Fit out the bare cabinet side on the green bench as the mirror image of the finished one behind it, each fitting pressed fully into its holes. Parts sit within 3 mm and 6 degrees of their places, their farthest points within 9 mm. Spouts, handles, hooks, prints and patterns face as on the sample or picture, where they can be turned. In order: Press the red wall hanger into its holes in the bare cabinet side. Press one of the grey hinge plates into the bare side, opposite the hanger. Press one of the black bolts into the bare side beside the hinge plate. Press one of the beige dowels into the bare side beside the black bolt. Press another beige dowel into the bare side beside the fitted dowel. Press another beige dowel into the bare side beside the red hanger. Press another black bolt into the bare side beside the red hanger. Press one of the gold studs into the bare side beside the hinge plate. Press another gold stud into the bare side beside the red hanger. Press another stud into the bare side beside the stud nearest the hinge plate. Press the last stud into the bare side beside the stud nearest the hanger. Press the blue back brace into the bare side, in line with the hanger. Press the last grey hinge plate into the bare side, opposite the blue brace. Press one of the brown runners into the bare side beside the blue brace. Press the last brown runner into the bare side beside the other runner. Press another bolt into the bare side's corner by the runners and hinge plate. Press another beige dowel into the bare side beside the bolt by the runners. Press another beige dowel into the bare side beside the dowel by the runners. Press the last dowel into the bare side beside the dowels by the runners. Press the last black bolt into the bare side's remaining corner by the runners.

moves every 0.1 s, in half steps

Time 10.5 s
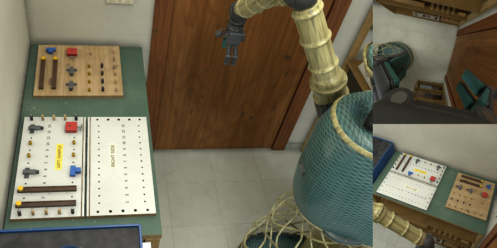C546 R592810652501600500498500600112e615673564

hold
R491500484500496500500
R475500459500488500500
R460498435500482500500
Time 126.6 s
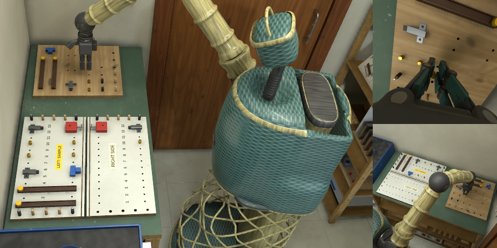C546 R436846652499600499485500599011e523708632

R522470406502500499500
R523490396
R525502395
R525502395499502498500
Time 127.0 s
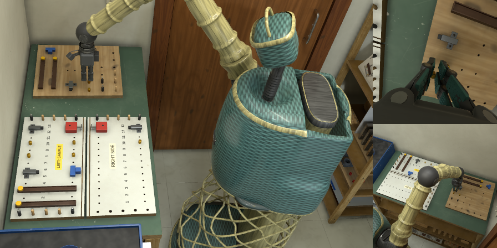C546 R441844630500600501485499599011e526702617

R525498395
R526498393
R525500395
R523502396
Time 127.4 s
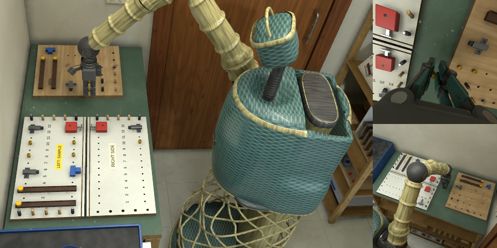C546 R447844607500600501486499599011e529698602

R524500394
R525500395
R527500394
R525500395e521496429
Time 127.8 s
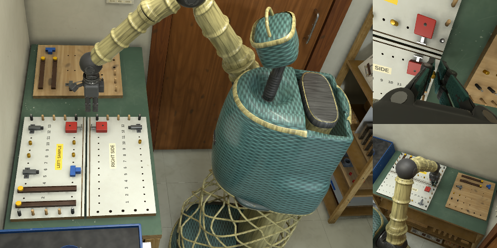C546 R452844584500600501486499599011e533697587

R524500394
R525500395
R523506401500502500500e511502458
R520518412e500506475
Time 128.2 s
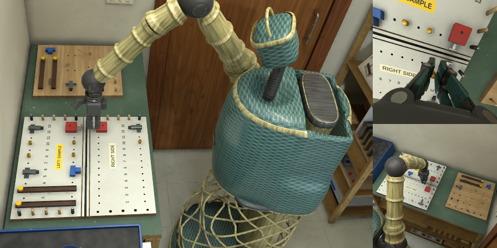C546 R457845561500600501487499599011e537697573

R514534438e483514489
R509544466497500499500e469520510
R502538487e472518515
R501528497e480514509
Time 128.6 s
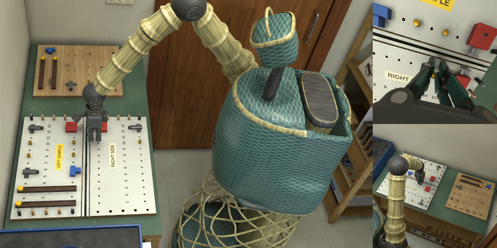C546 R459853555500600500487500599011e532700572

R502512499
hold
R500500500
hold
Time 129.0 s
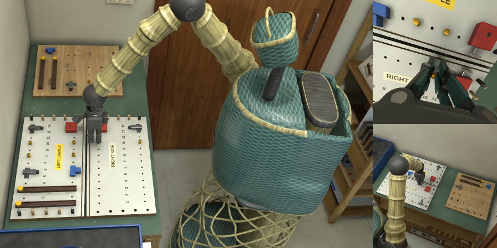C546 R459854554500600500487500599011e531701573

hold
hold
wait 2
R501504502
R501506502
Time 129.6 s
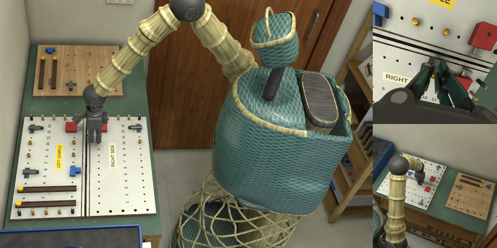C546 R459855555500600500487500599011e531701573

R500508500
R500510500
R500512500
R500512500
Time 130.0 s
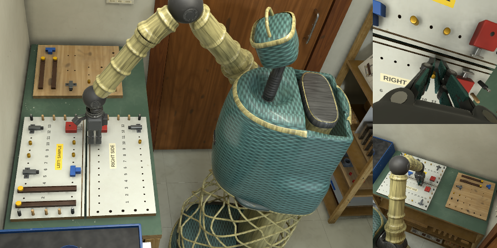C546 R459856555500600500487500599011e529702573

R500510500
hold
hold
hold
R500512500
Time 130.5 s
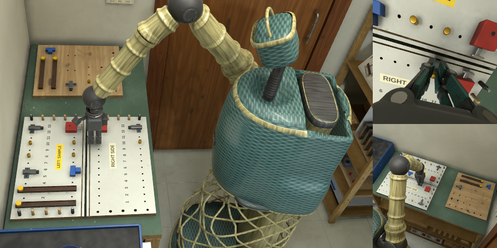C546 R459857555501600500487500599011e529703573

R500514500
R500514500
R500510500500500500513
hold
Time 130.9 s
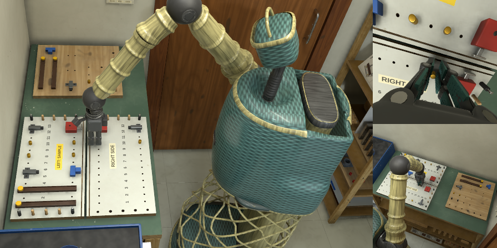C546 R459858555501600500487500599023e528703572

R500506500
hold
R502496499
R499486498
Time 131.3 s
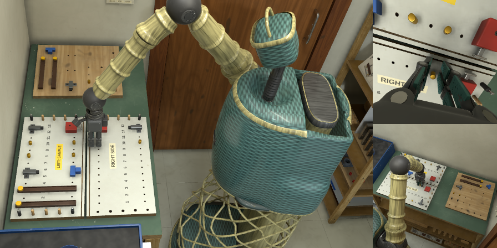C546 R459858555501600500487500599024e528704572

R499476498
R500474500
R503480501
R500490500
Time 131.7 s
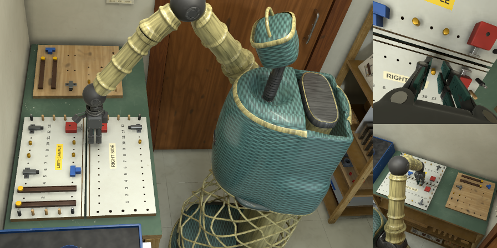C546 R459853555501600500487500599024e531701573

R500496500
hold
R500500500500500500476
hold
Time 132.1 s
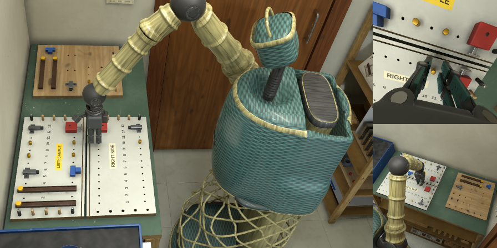C546 R459853555501600500487500599020e531701573

hold
hold
hold
R500508500
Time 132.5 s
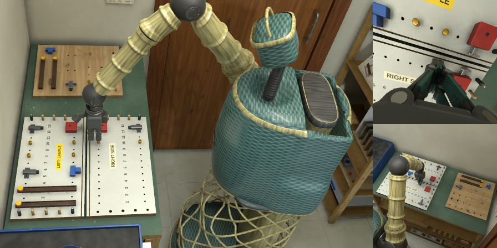C546 R459853555501600500487500599000e531701573

R500518500
R500520500
R502518499
R502522499
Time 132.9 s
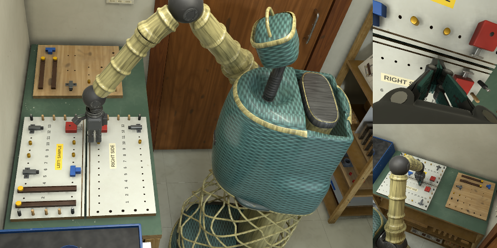C546 R459856555501600500487500599000e529702573

R500526500
R500526500
R500528500
R500530500
hold
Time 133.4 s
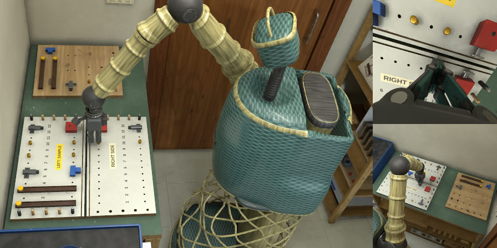C546 R459856555502600500487500599000e528703573

hold
R500512500
R501492502
R498462508
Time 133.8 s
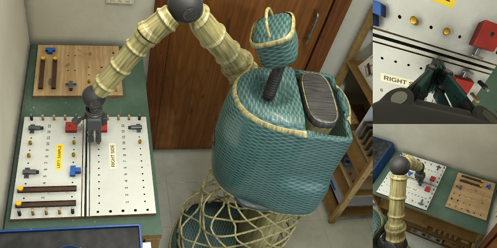C546 R459855555501600500487500599000e530702573

R496438523501500502530
R490448556
R478472589
R471490605
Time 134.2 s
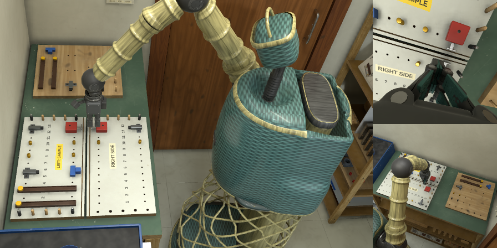C546 R455846569500600500487500599000e534697581

R471496609
R474498607500498500500
R475500609
R474500610
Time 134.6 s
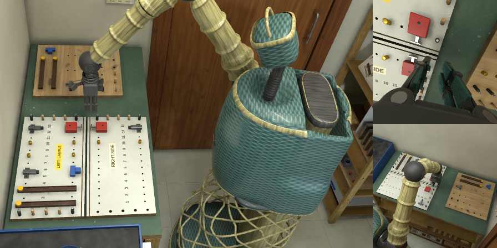C546 R449846593501600500486500599030e530698598

R473500608
R473498606
R473498606
R474500607
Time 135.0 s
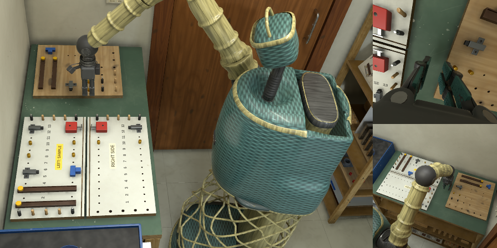C546 R443845617501600500486500599030e527700614

R474500607
R475502605
R477506595
R480520575501498502500
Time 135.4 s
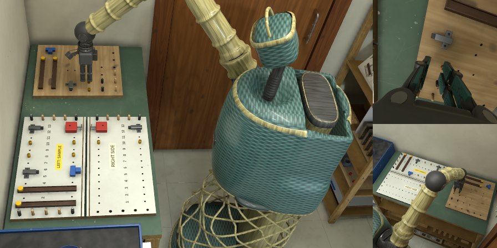C546 R438847639500600500486500599030e525705628

R486530553
R494532526
R498524505
R501514497
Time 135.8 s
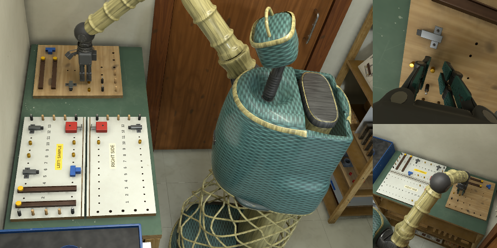C546 R437853644500600500485500599030e522710633

hold
hold
hold
hold
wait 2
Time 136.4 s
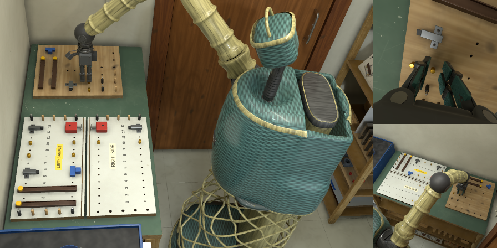C546 R437853644500600500485500599030e522710633

R502508499
R501516497
R499522498
R499522498
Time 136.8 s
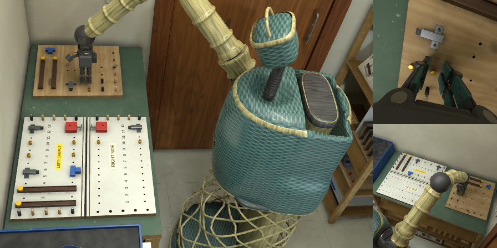C546 R437856644500600500485500599030e520711633

R500516500
R500508500
hold
hold
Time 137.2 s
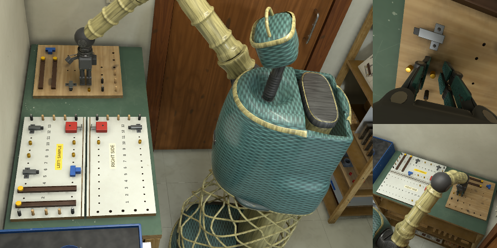C546 R437859644500600500485500599030e519713633

R502500499500500500470
hold
hold
hold
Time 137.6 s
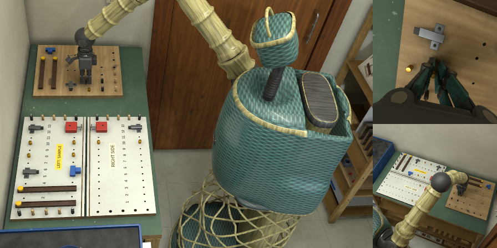C546 R437859644500600500485500599011e519713633

hold
R499498498
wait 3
R502488499
R502472499
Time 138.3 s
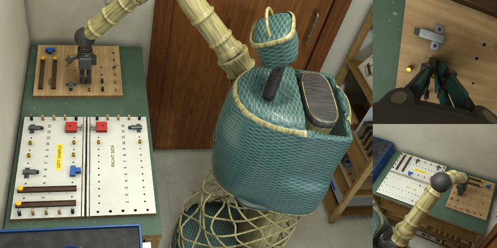C546 R437858644500600500485500599011e519712633

R502454499
R503444494
R521444468
R541454437
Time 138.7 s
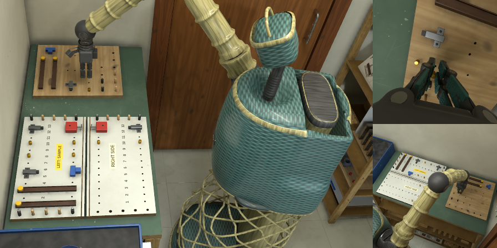C546 R439847641500600500485500599011e526705631

R552472417
R559488408
R560500410
R560502410499502498500
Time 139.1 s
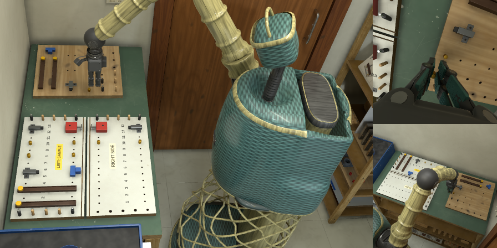C546 R451843622499600501485499599011e533697619

R561500407
R559498408
R559500408
R559502408
